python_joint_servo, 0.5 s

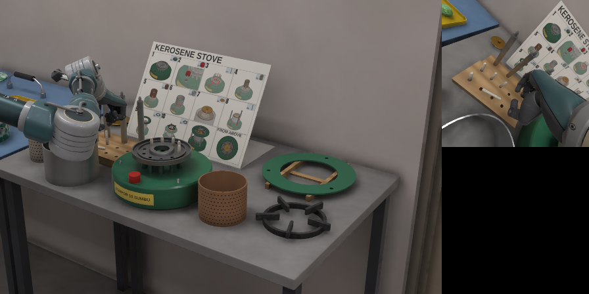R joints 52 61 -55 113 51 -68 40, 545 -213 93, 0 0 -100, 99 15 0, 8, tips 17 30 106, 18 64 108, 6 43 75, -10 40 66, -22 39 59. Torso joints 615. Base. Camera -741 -1520 840, 75 53 -40, 58 -81 1
arm.servo_j([0.907, 1.071, -0.968, 1.979, 0.890, -1.181, 0.704])
arm.gripper.move(0.008)
arm.move_thumb(0.017, 0.030, 0.106)
arm.move_index(0.018, 0.064, 0.108)
arm.move_middle(0.006, 0.043, 0.075)
arm.move_ring(-0.010, 0.040, 0.066)
arm.move_little(-0.022, 0.039, 0.059)
torso.move(0.615)
base.move(0.000, 0.000, 0.000)

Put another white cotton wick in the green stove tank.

arm.servo_j([0.850, 1.059, -0.987, 1.955, 0.831, -1.121, 0.717])
arm.move_little(-0.021, 0.040, 0.059)
